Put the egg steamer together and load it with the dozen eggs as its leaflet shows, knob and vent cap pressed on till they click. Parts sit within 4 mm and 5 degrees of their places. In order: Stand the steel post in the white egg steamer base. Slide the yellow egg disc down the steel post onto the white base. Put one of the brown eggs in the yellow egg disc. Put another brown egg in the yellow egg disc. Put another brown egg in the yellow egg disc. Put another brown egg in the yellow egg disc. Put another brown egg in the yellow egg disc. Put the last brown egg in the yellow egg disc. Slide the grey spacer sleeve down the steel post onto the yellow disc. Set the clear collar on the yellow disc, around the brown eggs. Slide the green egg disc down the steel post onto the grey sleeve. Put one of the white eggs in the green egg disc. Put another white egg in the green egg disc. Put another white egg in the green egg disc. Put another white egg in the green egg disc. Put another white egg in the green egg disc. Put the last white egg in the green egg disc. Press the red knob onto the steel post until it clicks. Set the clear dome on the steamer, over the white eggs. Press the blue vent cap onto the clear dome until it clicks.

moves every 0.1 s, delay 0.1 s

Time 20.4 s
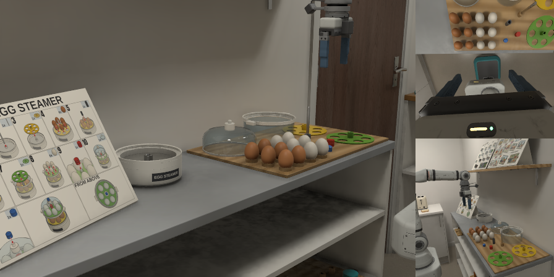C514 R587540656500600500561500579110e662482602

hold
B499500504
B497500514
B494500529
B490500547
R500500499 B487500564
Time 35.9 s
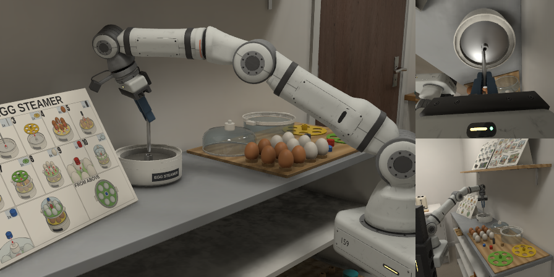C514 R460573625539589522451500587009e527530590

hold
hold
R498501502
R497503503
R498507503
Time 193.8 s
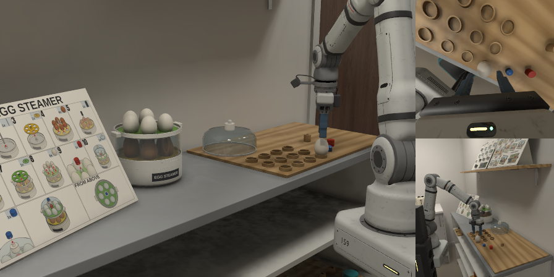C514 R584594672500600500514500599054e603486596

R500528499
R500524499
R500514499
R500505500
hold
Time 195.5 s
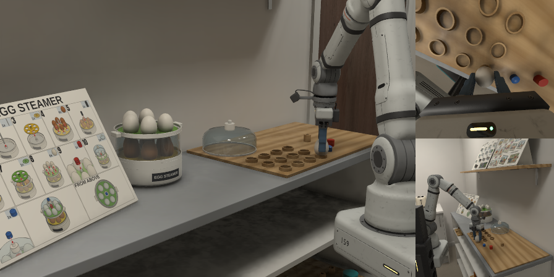C514 R583605672500600500514500599042e602488602

R480472494500505500500
R465474490500508500500
R453479486500509499500
R449482484500510500500
R447485484500510501500
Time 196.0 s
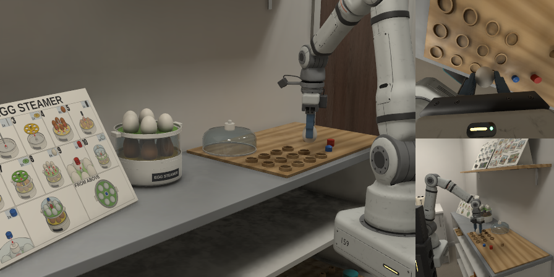C514 R571593668501600500523499597042e600486594

R446486484499509501500
R446486483499509501500
R446486483500510500500
R446486483500510500500
R446486483500509501500
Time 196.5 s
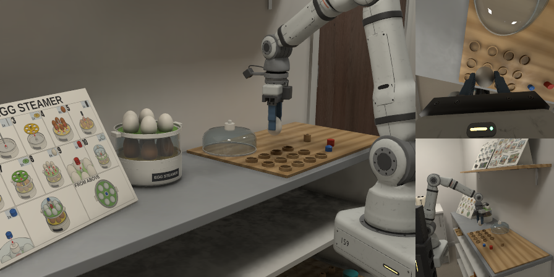C514 R544585659501600500540499592042e594486592

R446487484499509501500
R446487484499510501500
R445487484500510501500
R446486483500509500500
R447486483500509500500
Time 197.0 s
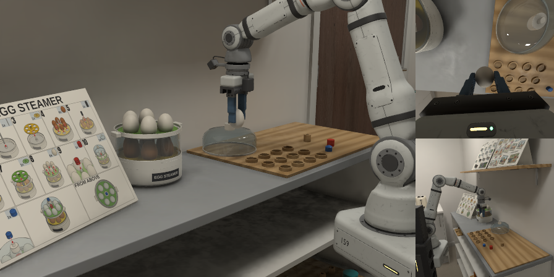C514 R516578650500600500555500583042e583489593

R446487484500509501500
R446488483500509501500
R447488483500510501500
R446492483499510500500
R447496484499509500500
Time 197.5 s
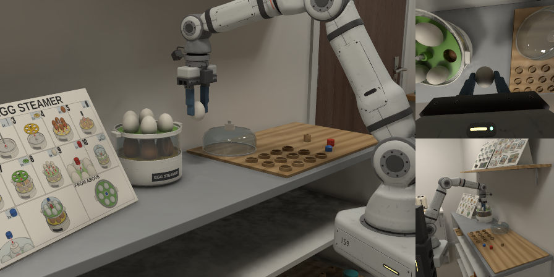C514 R488571640500600501568499573042e567496595

R455501486500507501500
R467504489500505501500
R483503494
hold
hold
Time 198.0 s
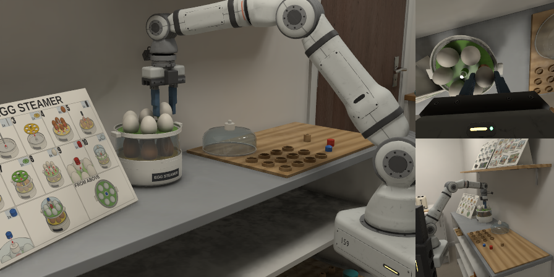C514 R468571634500600500576500565042e552505596

hold
hold
hold
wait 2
R500507500
R501513499
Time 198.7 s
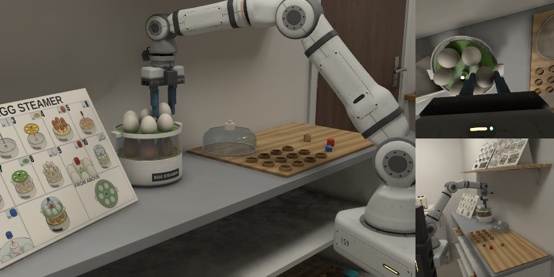C514 R468571634500600500576500565042e552505596

R501514499
R501509499
R500505500
hold
hold
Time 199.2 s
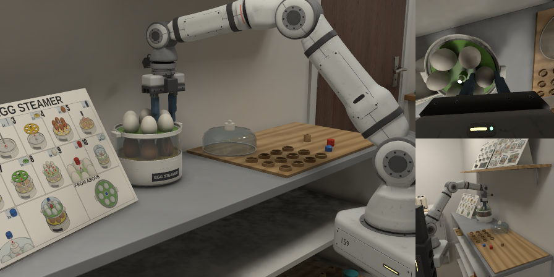C514 R468576633500600500576500565042e552505596

R500502500500500500512
hold
hold
hold
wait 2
R500492500
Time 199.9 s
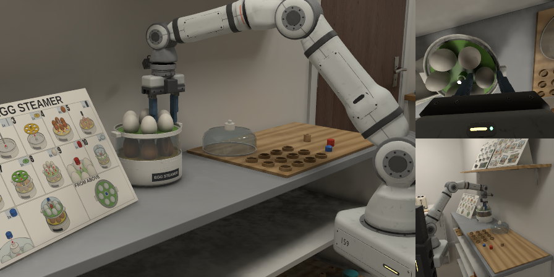C514 R468577633500600500576500565054e552505596

R500478500
R504470502500501500500
R512471505499502499500
R524481511497503497500
R538493519496503497500
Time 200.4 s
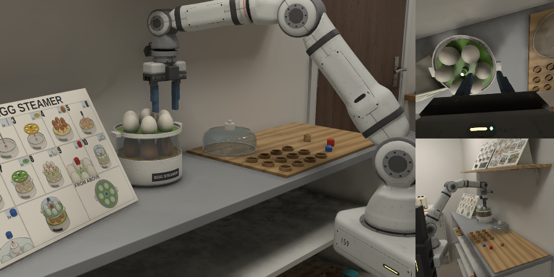C514 R471566635501600499577500563054e555503597

R547504525496503497500
R550510527496504497500
R549513526496504497500
R548515526496503497500
R549514526497503497500
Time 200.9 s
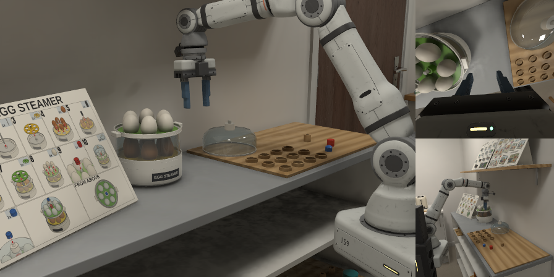C514 R493569646505600492581501559054e566498600

R549515527497503497500
R548515527496503497500
R548515527496503497500
R548515526496503497500
R549515526497503497500
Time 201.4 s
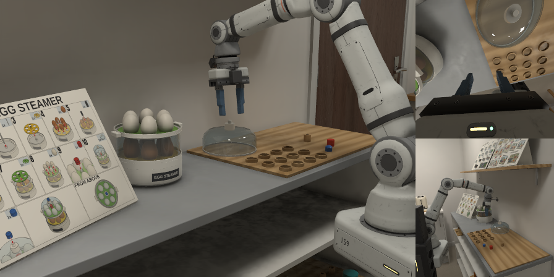C514 R518577661509598485584501554054e575496606

R549516526497504497500
R548516526496504497500
R548515526496503497500
R548515527496503498500
R548515526497503498500
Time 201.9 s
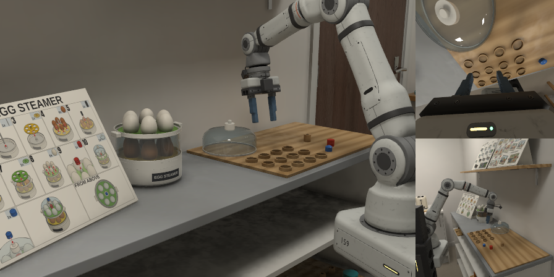C514 R543585674512597477587500549054e582497614

R548515526497503497500
R548515526496503497500
R548516526496503498500
R549516526496503498500
R548515526496503498500
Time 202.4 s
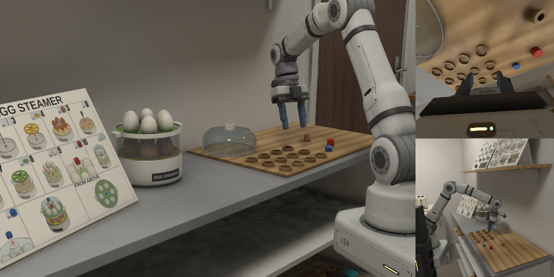C514 R567593689514594469590501544054e589502626

R548515526496503498500
R548515526496503497500
R544513523497503498500
R535512519498502498500
R523508512499501499500
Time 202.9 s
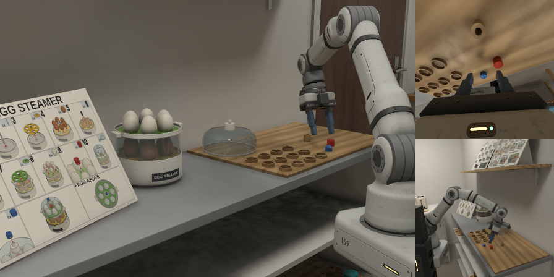C514 R592600702515591462592501539054e598512640

R509503505
R502500501
hold
hold
R500507500500500500484
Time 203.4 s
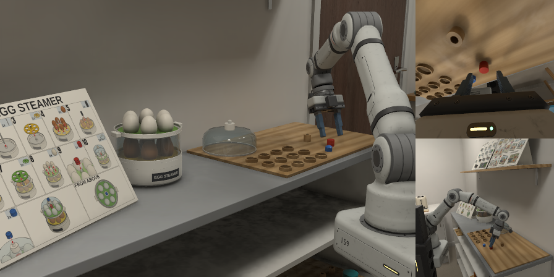C514 R598602705516591461593500538054e600515643

R499514500
R499517500
R500514499
R500508499
hold
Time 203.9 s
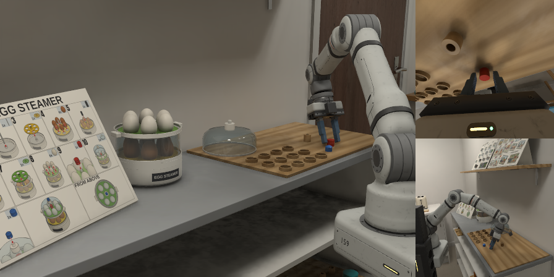C514 R598608705516591461593500538038e600517645

hold
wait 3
R500500500500500500462
hold
hold
hold
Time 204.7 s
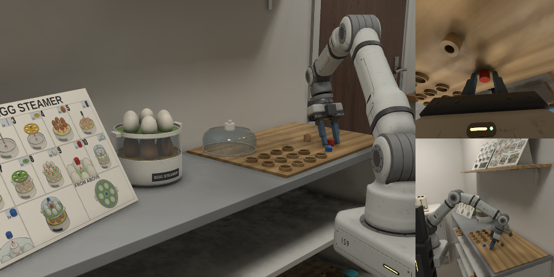C514 R598609705516591461593500538031e600517645

hold
hold
R499493499
R496482498500501500500
R485474492500502500500
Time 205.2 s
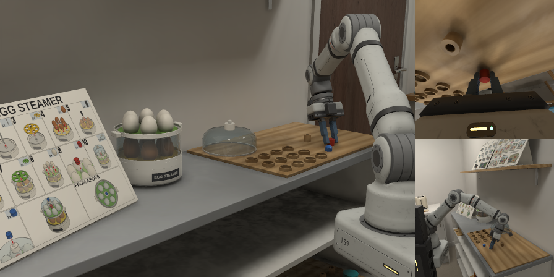C514 R597607705516591461593500538023e600517645

R470473483500504500500
R458476476500505500500
R452480473500506500500
R451483472500506500500
R450484472499505500500
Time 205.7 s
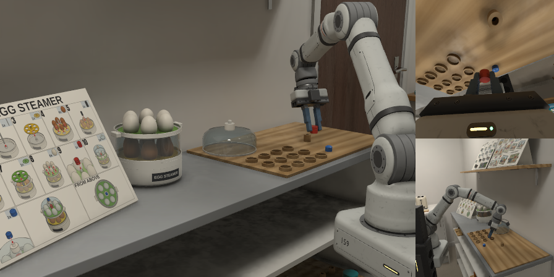C514 R579595695513591460595500530023e594509636

R450484472499505500500
R450484472499506500500
R450484472500506501500
R450484472500505501500
R450484472500505501500
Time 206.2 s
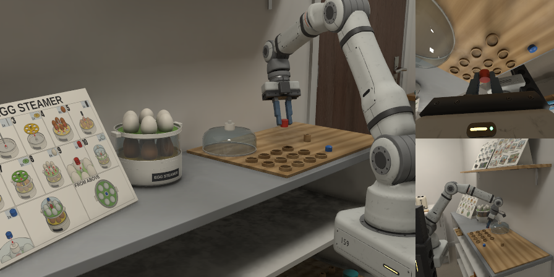C514 R554587680509591459598500521023e586503626

R450485472499505500500
R450485472500506500500
R450485472500506500500
R451484472500505501500
R451485472499505501500
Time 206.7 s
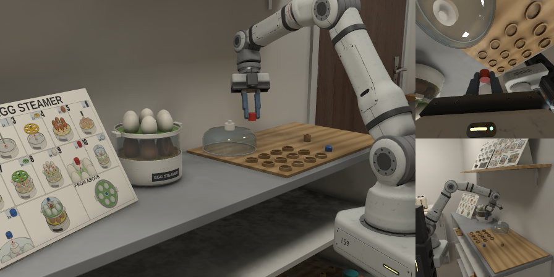C514 R528579664506591459599499512023e577500617

R450485472499505501500
R450485472500505500500
R450485472500506500500
R450485472500506501500
R450485472499505501500
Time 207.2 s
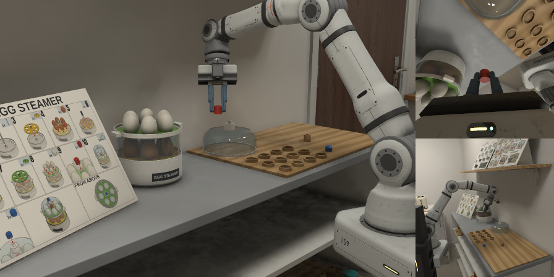C514 R502571650502591458600499502023e568501612

R451485472500505501500
R450487472500505500500
R450487472500506500500
R449492472499506500500
R449498472499506501500
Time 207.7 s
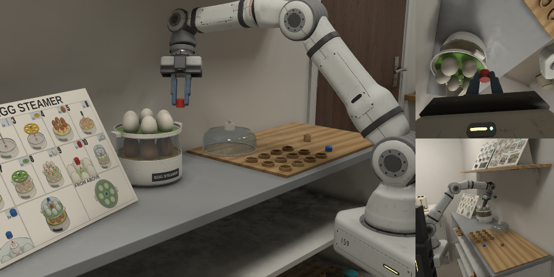C514 R477564635498591458600499493023e556507608

R454505475500505501500
R464510481500504501500
R477510488
R490506495
hold
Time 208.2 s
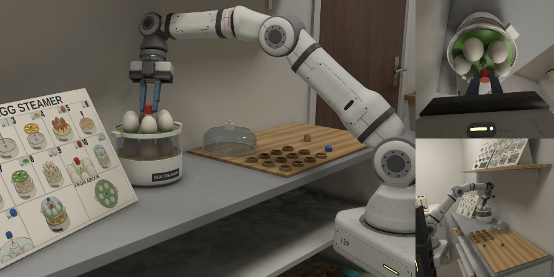C514 R458567624494591458599500486023e544516606

R501499501
hold
R500502501
R500505500
R500508500
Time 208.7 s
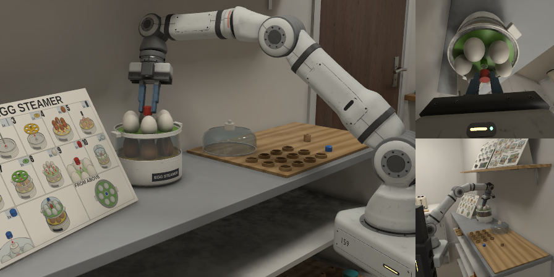C514 R458568624494591458599500486023e543516606

R500508500
R500508500
R500508500
R500506500
R500503500
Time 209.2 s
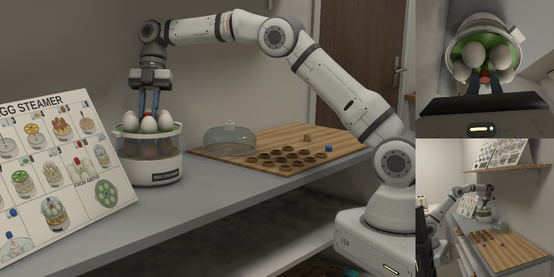C514 R458572624494591458599500486023e543517606

hold
hold
R500505500
R500508500
R500512500
R500515500
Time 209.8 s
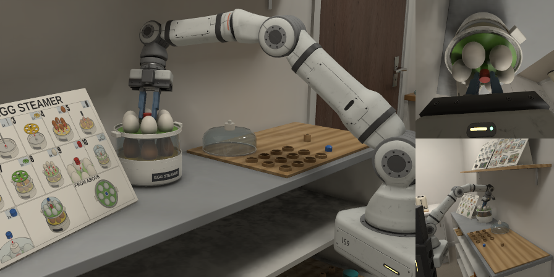C514 R458572624493590458599501486023e543517606

hold
hold
hold
R499508500
R499506500
R499503500
